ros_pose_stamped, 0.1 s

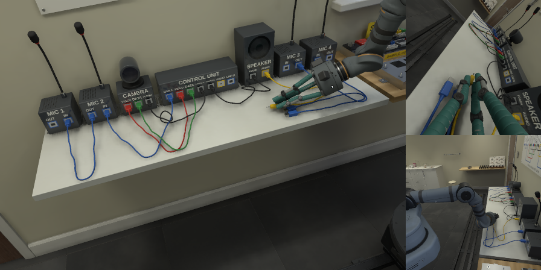R 687 66 794, 82 35 -45, 41 19 89, 15. Base. Camera 502 946 1389, 38 -68 -63, -91 -41 -11
pose: {position: {x: 0.6867, y: 0.0661, z: 0.7943}, orientation: {x: 0.464, y: 0.713, z: 0.437, w: 0.292}}
gripper: {position: 0.0146}
base: {forward: 0.0000, left: 0.0000, turn_left: 0.000}

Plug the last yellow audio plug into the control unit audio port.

pose: {position: {x: 0.6879, y: 0.0612, z: 0.8273}, orientation: {x: 0.495, y: 0.692, z: 0.424, w: 0.311}}
gripper: {position: 0.0003}
